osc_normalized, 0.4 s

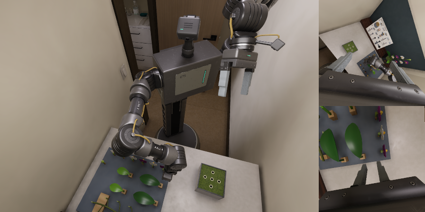R 474 -313 154, -9 -19 -98, -82 57 -3, 29. L 459 -59 734, 56 -31 -77, 8 -90 43, 110. Base. Camera 684 -368 1096, -58 16 -80, 35 94 -6

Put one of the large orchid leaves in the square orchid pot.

[0.181, -0.217, -0.131, 0.105, -0.027, -0.069, 0.57, 0.000, 0.000, 0.000, 0.000, 0.000, 0.000, -1.00, 0.000, 0.000, 0.000]
